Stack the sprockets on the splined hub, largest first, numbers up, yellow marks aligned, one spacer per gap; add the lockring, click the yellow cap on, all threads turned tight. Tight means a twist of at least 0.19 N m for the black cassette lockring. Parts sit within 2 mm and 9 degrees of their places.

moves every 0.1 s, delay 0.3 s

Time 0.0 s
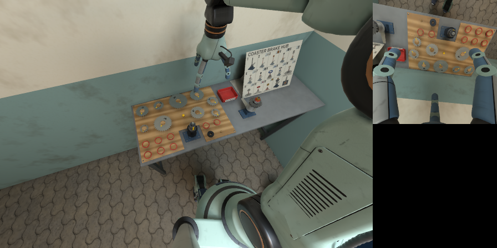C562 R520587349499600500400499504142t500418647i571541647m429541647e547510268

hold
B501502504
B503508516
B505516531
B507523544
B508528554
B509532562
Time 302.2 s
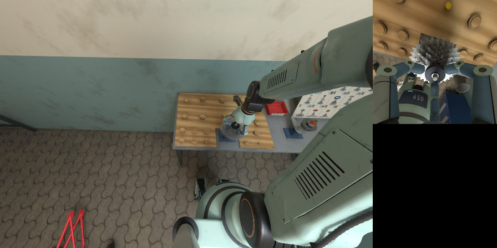C562 R563644322499600500599501485041t500470632i525514632m476514632e558511271

R500500500501445500500
R501500500500446500500
R500500500500446500500
R500500500500445500500
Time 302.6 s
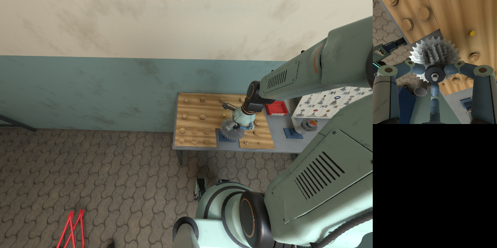C562 R563644322499600500579501562041t500471632i525515632m475515633e558511271

R500500500500446500500
R500500500500446500500
R500500500501446500500
R500500500501446500500
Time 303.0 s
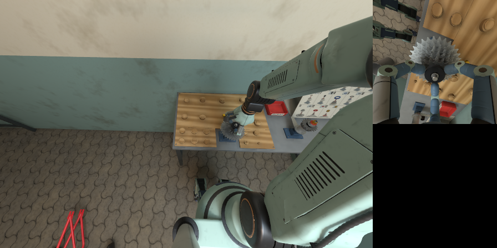C562 R564644322499600500509500600041t500471632i525515632m475515633e558511271

R500500500500446499500
R500500500500446499500
R500500500500446500500
R500500500500446500500
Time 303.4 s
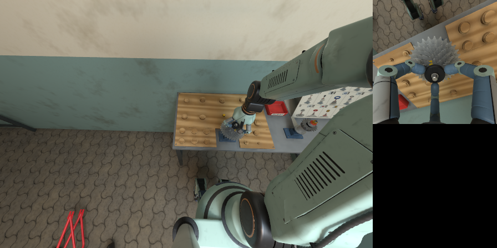C562 R564644322499600500435499576041t500471632i525515632m475515633e558511271

R500500500500446500500
R500500500501446500500
R500500500501446500500
R500500500500447500500t500505500i496497500m504497500
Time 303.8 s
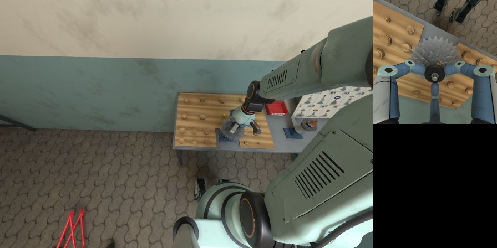C562 R564644322499600500400499504041t500471632i525515632m475515633e558511271

R500500500500446500500
R500500500501449500500t500505500m504497500
R500500500501468500500t500499500i501500500m505498500
R500501500500489499500t500500499i498498498m503499498
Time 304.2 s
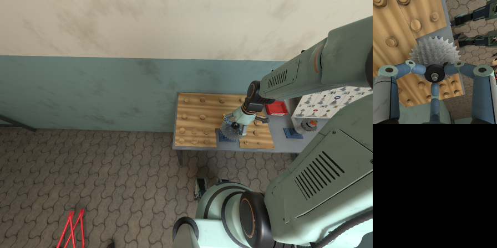C562 R564644322499600500428499431038t500473632i523514633m476514633e558511271

Rt500503498i495497497m506497497
R500500500500500500500t500505498i493496497m507497496
R500500500t500505498i493496497m507497496
Rt500503499i496498498m504498498
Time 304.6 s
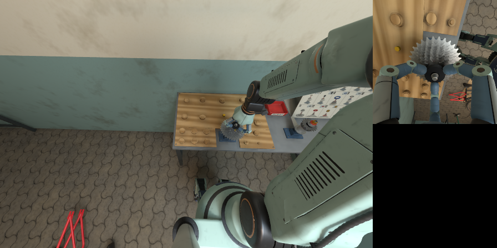C562 R564644322499600500460500409035t500474632i523513632m478512633e558511271

R500500500500503500500
R500500500500521500500
R500501500500541500500
R500501500500549500500
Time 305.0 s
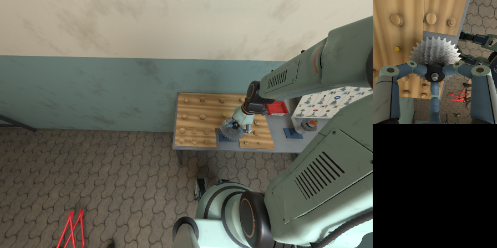C562 R564644322499600500459500409034t500475632i522512632m479512632e558511271

R500500500499550500500t500503498i494498497m505496497
R500500500499551501500t500504498i493497497m506496497
R500501500500552500500
R500500500500552500500
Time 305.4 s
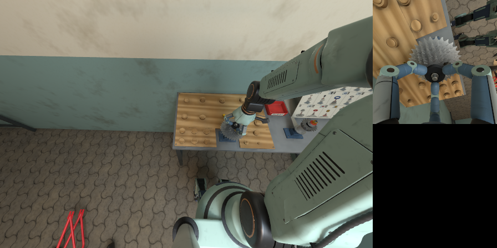C562 R564644322499600500415500447034t500475632i522512632m479512632e558511271

R500500500500551500500
R500501500500551500500m506496497
R500500500500550500500
R500500500500551501500
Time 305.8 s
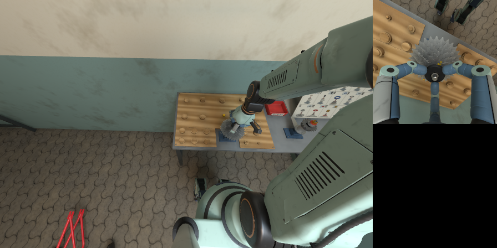C562 R564644322499600500402499521034t500475632i522512632m479512632e558511271

R500501500500551501500
R500501500499551500500
R500500500499551500500
R500500500500552500500
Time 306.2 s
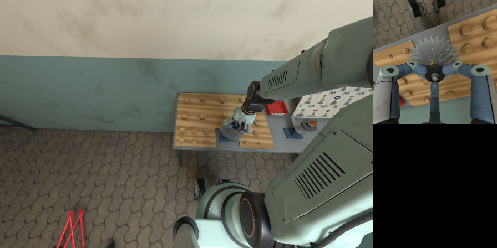C562 R564644322499600500444499583034t500475632i522512632m479512632e558511271

R500500500500551500500
R500500500500551500500i492498497m505495497
R500500500500551500500
R500500500500551501500
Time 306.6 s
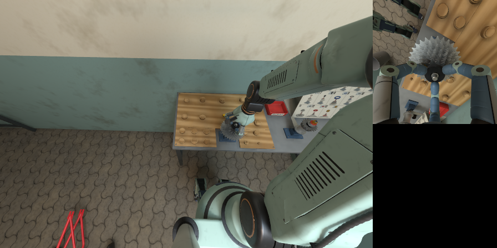C562 R564644322499600500517500599034t500475632i522512632m479512632e558511271

R500500500500550501500
R500500500500551500500
R500500500500552500500
R500500499500551500500
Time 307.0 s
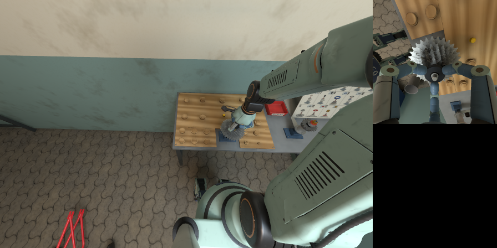C562 R564644322499600500580501560034t500475632i522512632m479512632e558511271

R500500499500551500500
R500500500499551500500
R500500500500551500500
R500500500500551500500
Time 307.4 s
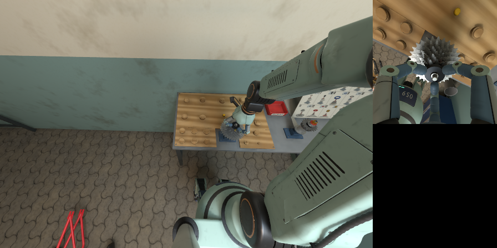C562 R564644322499600500599501488034t500475632i522512633m479512632e558511271

R500500499500551500500
R500500500500551500500
R499500500500547500500t500504498i495498497m504497498
R499500500500531500500t500501499i498499499m502499499
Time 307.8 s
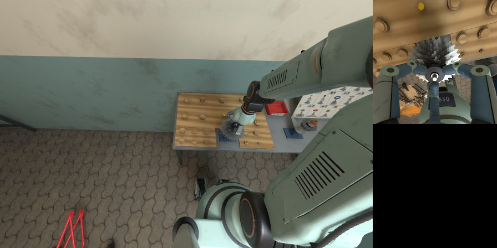C562 R564644322499600500563501422034t500474632i521512633m479511632e558511271

Rt500499500i501501500m499501500
R500501500500499500500t500496500i503502500m497502500
R500501500500490500500
R500501500500473500500m497501500
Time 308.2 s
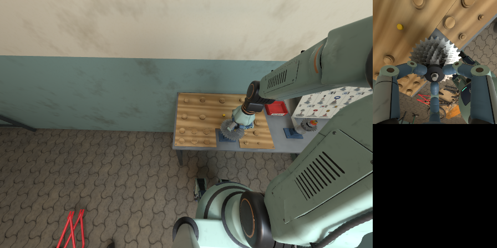C562 R564644322499600500512500401034t500474632i522512633m479512632e558511271

R500501500500456500500m498501500
R500500500500447500500i501501500
R500500500500446500500
R500500500500446500500
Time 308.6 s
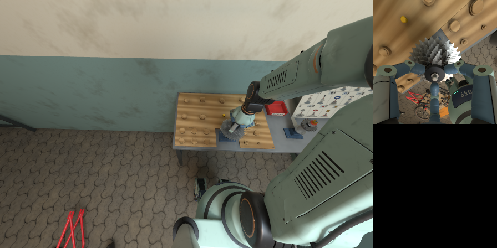C562 R564645322499600500539500408041t500471632i525514633m476513632e558511271

R500500500500446500500
R500500500501445500500
R500500500501446500500
R500500500500446500500
